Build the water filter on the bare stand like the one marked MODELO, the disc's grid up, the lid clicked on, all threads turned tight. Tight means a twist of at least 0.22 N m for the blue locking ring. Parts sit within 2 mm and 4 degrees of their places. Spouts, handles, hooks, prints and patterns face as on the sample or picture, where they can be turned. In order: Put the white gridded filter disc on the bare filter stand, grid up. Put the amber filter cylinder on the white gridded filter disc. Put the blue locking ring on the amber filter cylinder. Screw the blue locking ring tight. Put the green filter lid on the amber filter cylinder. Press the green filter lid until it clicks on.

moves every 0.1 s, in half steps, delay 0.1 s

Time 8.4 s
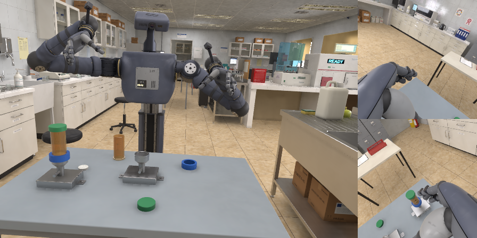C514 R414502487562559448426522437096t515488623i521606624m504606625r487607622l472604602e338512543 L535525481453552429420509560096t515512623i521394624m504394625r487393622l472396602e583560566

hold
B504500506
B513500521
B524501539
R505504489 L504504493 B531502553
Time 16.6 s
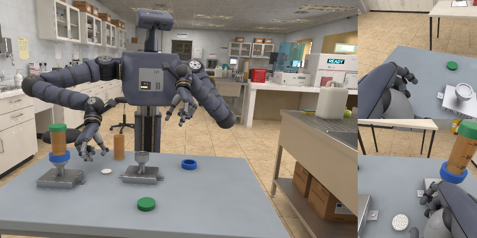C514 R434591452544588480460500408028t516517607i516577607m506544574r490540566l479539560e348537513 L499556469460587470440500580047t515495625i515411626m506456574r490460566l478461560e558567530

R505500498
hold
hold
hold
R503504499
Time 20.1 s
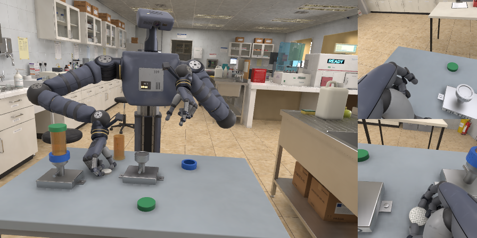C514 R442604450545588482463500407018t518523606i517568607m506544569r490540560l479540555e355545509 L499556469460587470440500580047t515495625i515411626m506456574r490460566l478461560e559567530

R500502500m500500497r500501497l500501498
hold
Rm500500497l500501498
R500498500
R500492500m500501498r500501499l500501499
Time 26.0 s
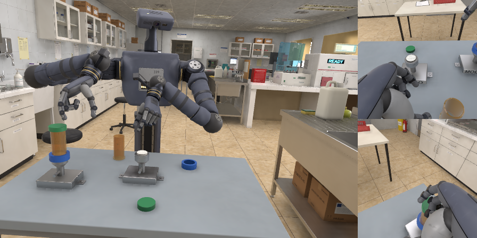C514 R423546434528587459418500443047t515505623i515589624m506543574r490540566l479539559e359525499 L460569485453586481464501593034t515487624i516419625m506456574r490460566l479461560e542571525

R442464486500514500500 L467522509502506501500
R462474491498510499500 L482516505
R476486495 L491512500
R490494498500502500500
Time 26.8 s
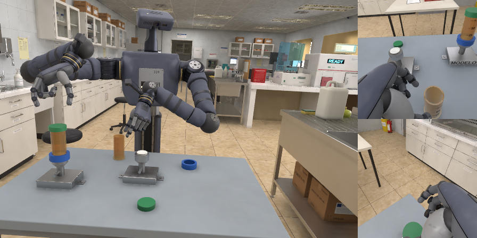C514 R408537430524587456412500453047t515505623i515589624m506543574r490540566l479539559e354522503 L452575487451586484468500595034t515487624i516419625m506456574r490460566l479461560e539571524

L492518494
L488522492497500501500
L485526493
L486526496
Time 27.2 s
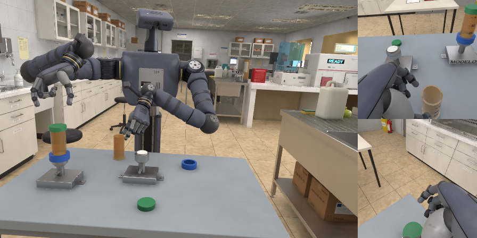C514 R408537430524587456412500453047t515505623i515589624m506543574r490540566l479539559e354522503 L450578486451586483468500595034t515487624i516419625m506456574r490460566l479461560e538573525

L485524495
L485524495
L488524497
L492520498
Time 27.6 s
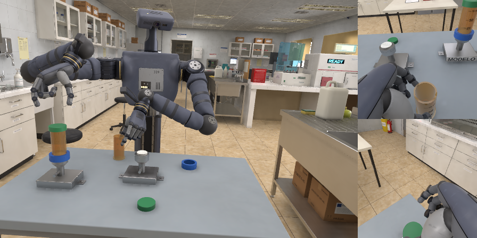C514 R408537430524587456412500453047t515505623i515589624m506543574r490540566l479539559e354522503 L447584485451586483468501595034t515487624i516419625m506456574r490460566l479461560e536575527

L495512497
L496506498
Le503494495
hold
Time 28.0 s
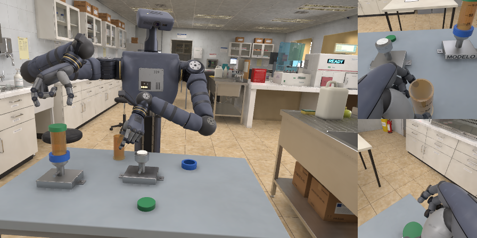C514 R408537430524587456412500453047t515505623i515589624m506543574r490540566l479539559e354522503 L446587484451586483468501595034t515487624i516419625m506456574r490460566l479461560e536576528

hold
hold
Lt500490500i500508500
Lt500487500i500512500
Lt500488500i500511500
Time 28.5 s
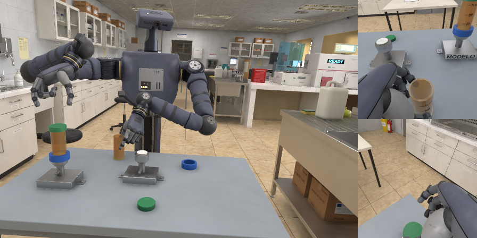C514 R408537430524587456412500453047t515505623i515589624m506543574r490540566l479539559e354522503 L445587484451585483468501595032t515485624i516421625m506456574r490460566l479461560e536575527

Lt500500501i500502500
Lt501494499i501507499m500500499r500500499l500500499
Lt501484496i502516496m500500497r500500497l500500497
Lt501478494i502521494
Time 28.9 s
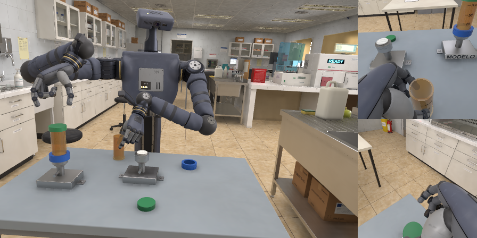C514 R408537430524587456412500453047t515505623i515589624m506543574r490540566l479539559e354522503 L445587484451585483468501595024t515480625i516426625m506456574r490460566l479461559e536575527

Lm500500497r500500497l501500497
Lt502477494i503523494m500500497r500500497l501499498
Li503523494m500500497l501499498
Lm500500497r500500497l500500498
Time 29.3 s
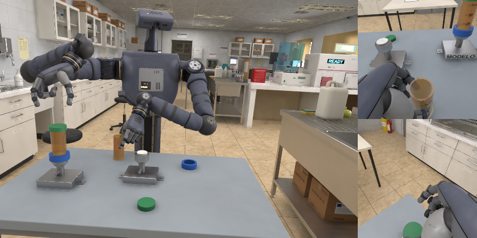C514 R408537430524587456412500453047t515505623i515589624m506543574r490540566l479539559e354522503 L445587484451586483468501595021t515478624i516428625m506456570r490460562l479460555e536575527

Lm500500497l500500498
Lm500500497r500500497l500500498
hold
Lm500500497r499499498l500499498
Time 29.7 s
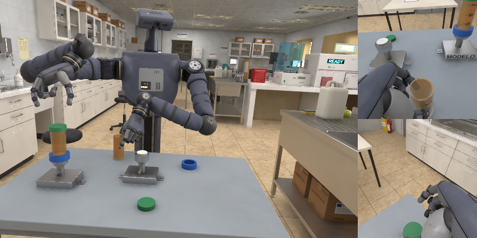C514 R408537430524587456412500453047t515505623i515589624m506543574r490540566l479539559e354522503 L445587484451586483468501595021t515478624i515428625m506456566r491460558l479460553e536575527

hold
L500498500
L500492500m500499499r500499499l500499499
L504480497500502500500
L508466493500504500500
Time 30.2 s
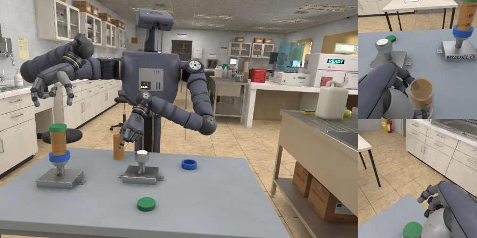C514 R408537430524587456412500453047t515505623i515589624m506543574r490540566l479539559e354522503 L445586484451586483468501595022t515478624i515428625m506456563r490459557l478458551e536575527

L516450485500506500500r500498499
L522434477500510500500
L530422470500512500500e522456471
L536414466500514500500e528448469
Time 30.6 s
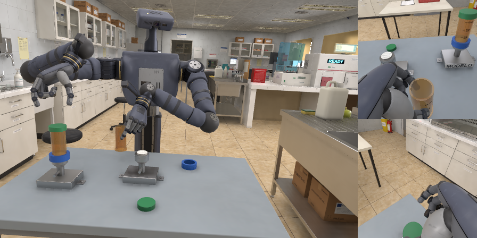C514 R408537430524587456412500453047t515505623i515589624m506543574r490540566l479539559e354522503 L449574480450586486474501597022t515478624i515428625m506455563r490457556l478458551e538571523

L540414461500516500500e532448473
L545424455500516500500e538452480
L553440447500516500500
L560458442500514500500
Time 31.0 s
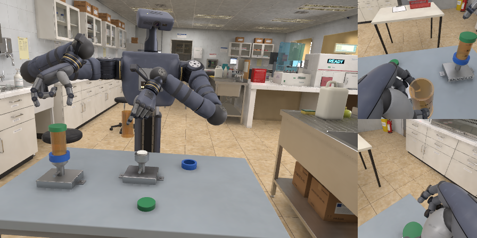C514 R408537430524587456412500453047t515505623i515589624m506543574r490540566l479539559e354522503 L458557472449586492485500599022t515478624i515428625m506455563r490457556l478458551e545560518

L565476436500514500500
L570494429500516500500
L571508427500516500500
L570516429499514502500
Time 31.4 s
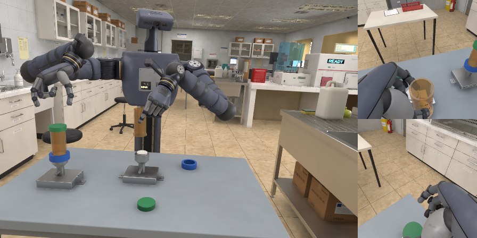C514 R408537430524587456412500453047t515505623i515589624m506543574r490540566l479539559e354522503 L472553458449586498497500600022t515478624i515428625m506455563r490457556l478458551e555555519

L564520437499512502500
L555522448500510500500
L540518461498508499500
L525510474498506499500
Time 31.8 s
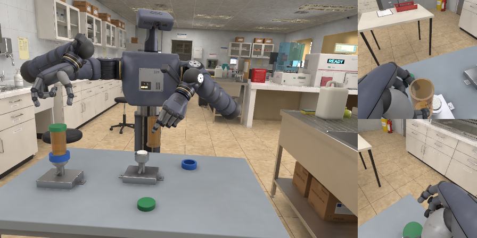C514 R408537430524587456412500453047t515505623i515589624m506543574r490540566l479539559e354522503 L485558445448586503506500600022t515478624i515428625m506455563r490457556l478458551e560553521

L512506488
hold
hold
hold
hold
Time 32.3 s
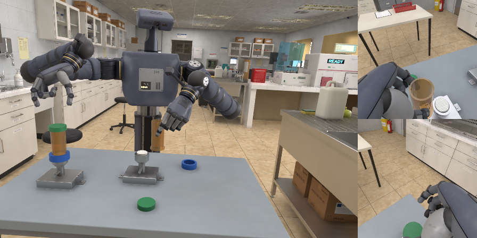C514 R408537430524587456412500453047t515505623i515589624m506543574r490540566l479539559e354522503 L487559443449586504508500600022t515478624i515428625m506455563r490457556l478458551e561553522

L491502500
L482502501
L468504503499500502500
L458506505
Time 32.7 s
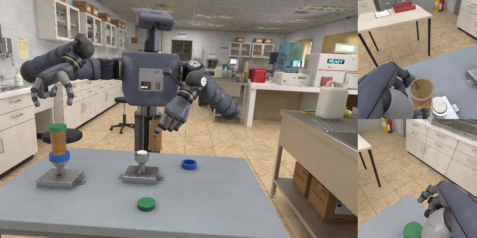C514 R408537430524587456412500453047t515505623i515589624m506543574r490540566l479539559e354522503 L484559443448586503507501600022t515478624i515428625m506455563r490457556l478458551e559554521

L455508506499500502500
L460508506
L471510504499500502500
L484510501
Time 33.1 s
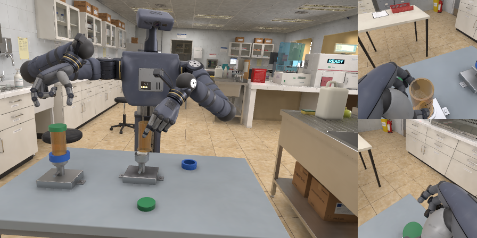C514 R408537430524587456412500453047t515505623i515589624m506543574r490540566l479539559e354522503 L476561444448585503508501600022t515478624i515428625m506455563r490457556l478458551e555555519

L494510499
L498510499
L500510500
L499510502
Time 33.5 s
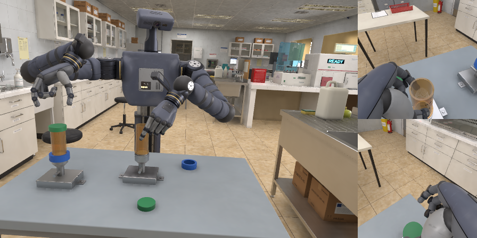C514 R408537430524587456412500453047t515505623i515589624m506543574r490540566l479539559e354522503 L474563444447585503507501600022t515478624i515428625m506455563r490457556l478458551e554557519

L502508501
L502504501
hold
hold
R506500507500498500500 Lt500488498i501512498
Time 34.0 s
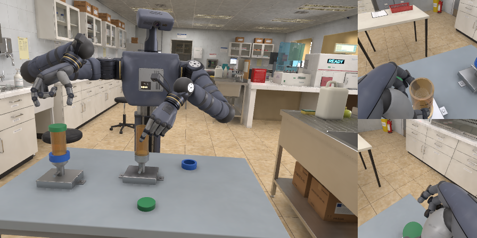C514 R408537430524587456412500453047t515505623i515589624m506543574r490540566l479539559e354522503 L474564444447585503507501600022t515478624i515428625m506455563r490457556l478458551e554557520

R515500516500494500500 Lt499500500i500501500
R529500529500488500500 Lt500502500i500499500
R542500542500482500500 Lt500503500i500498500
R560500556500476500500 Lt500503500i500497500
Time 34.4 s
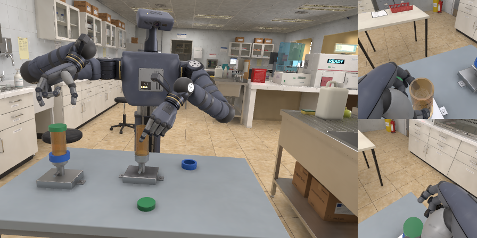C514 R413537435527586457415500448047t515505623i515589624m506543574r490540566l479539559e354522503 L474565444447585503507501600025t515481625i515426625m506455563r490457556l478458551e554558520

R572500569500472500500e507496494 Lt500507500i500493500m500501503r500501502l500501501
R578500574500468500500 L502494501t500505500i500495500m500500506r500504504l501503503
R581498573500468500500 L506490501m500500506r500501505l500501504
R585500568500468500500 L512482499m500500506r500501503l500501503
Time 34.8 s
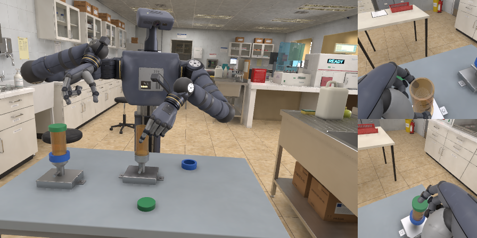C514 R426537447534586462426500433047t515505623i515589624m506543574r490540566l479539559e355522502 L475564444447585503507501600033t515486625i515420625m506456566r490458558l478460552e554557520

R590500562500466500500e535486472 L516476499m500501505r500499505l500501505
R596500554502466501500e541472468 L524474500502498501500m500501504e519484498
R599498548502468501500e553480463 L530478501502496501500t500504500i500496500l501500504
R601498543500468500500e564494462 L535486492500490500500t500509500i500491500r500500502
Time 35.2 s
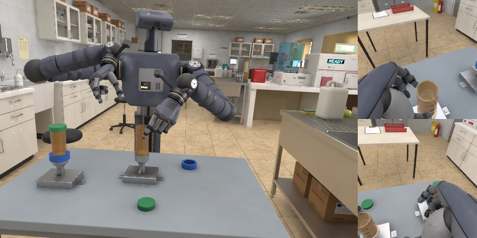C514 R448537462542587473446500416047t515505623i515589624m506543574r490540566l479539559e366518494 L479559444447585503506501600034t515487624i515420625m506457573r490459564l478461558e557554520

R603502539501466498500e567502465 L539504478500486500500m500500501
R599508533501466498500e564502470 L541518459500480500500r500501501
R596520527500468500500e558506474 L540526443500476500500i500498500r500501501
R587536516500468500500 L536528426500472500500
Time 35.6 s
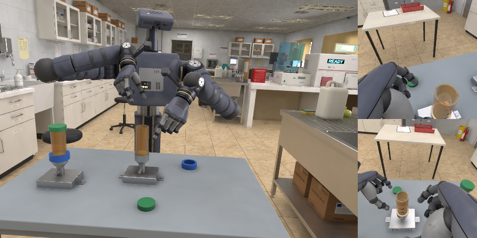C514 R470538471548587484468500405047t515505623i515589624m506543574r490540566l479539559e381519487 L487561438447585496495501600046t515495625i515411625m506457574r490459566l479461560e558554521

R578554508501468498500 L534524412500472500500
R567574498501468498500 L533522405500472500500
R560586490499468497500 L530518402500470500500
R558594485499468497500e511554505 L528514403500470500500
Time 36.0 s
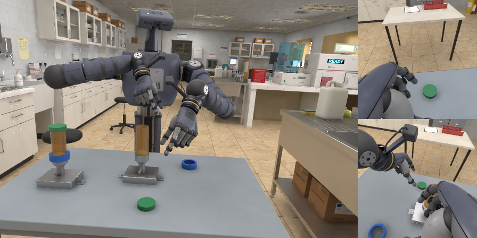C514 R485549473550587494488500401047t515505623i515589624m506543574r490540566l479539559e386525486 L494565421448585488477500597047t515496624i515411625m506457574r490460566l479461560e553552517

R558596485500468500500e511550505 L525510408498472499500
R556596484500468500500e517548506 L521508422498476499500
R556596484499468497500e519546507 L519508436498480499500
R550590488499472497500 L512506455498486499500
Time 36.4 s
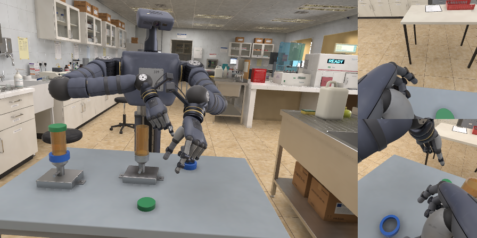C514 R498569470550587507512500401047t515505623i515589624m506543574r490540566l479539559e390536487 L499568402451585478459500591047t515496624i515411625m506457574r490460566l479461560e541545509

R544580490500478500500 L506502472500492500500
R536564495500486500500
R526548497498490499500 L502498496498498499500
R515530500
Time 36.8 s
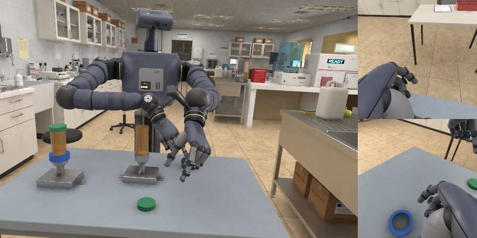C514 R508587469548586515530500405047t515505623i515589624m506543574r490540566l479539559e397545488 L501569395453585475453499588047t515496624i515411625m506457574r490460566l479461560e535540506

R508514502
R502506501
hold
hold
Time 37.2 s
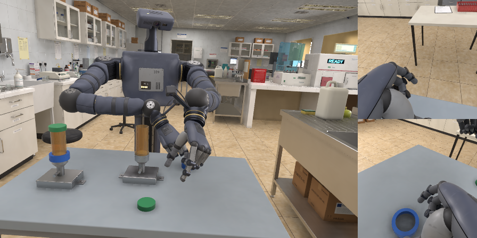C514 R510590469548586516531500405047t515505623i515589624m506543574r490540566l479539559e398546488 L501569395453585474452500588047t515496624i515411625m506457574r490460566l479461560e535541506

hold
Rt500499500i500501501m500500501
Rt500496501i502505502m499501512
Rt500490501i505510502m499515535
Rt500486500i506514500m499537547
Rt500488499i507509499m501557536
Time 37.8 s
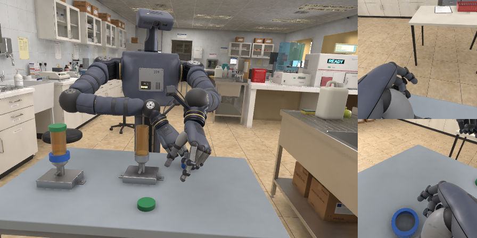C514 R510590469548586515531500405062t515497624i518598626m505549600r490540566l479539559e398546488 L501569395453585474452500588047t515496624i515411625m506457574r490460566l479461560e535541506

Ri504506499m501547516
Rm501528501
Rm501511499
hold
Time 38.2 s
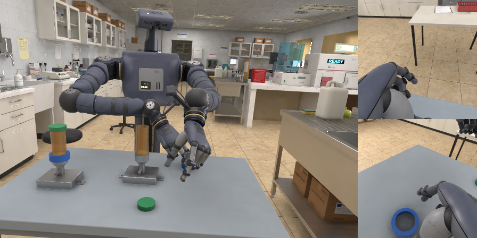C514 R510590469548586515531500405096t515488623i523605625m506604625r490540566l479539559e398546488 L501569395453585474452500588047t515496624i515411625m506457574r490460566l479461560e535541506

Rm500501500
Rt500506501i501497500m500497500
R502504501t500509501i501489500m500489500
R505508503t500508501i500490500m500488500
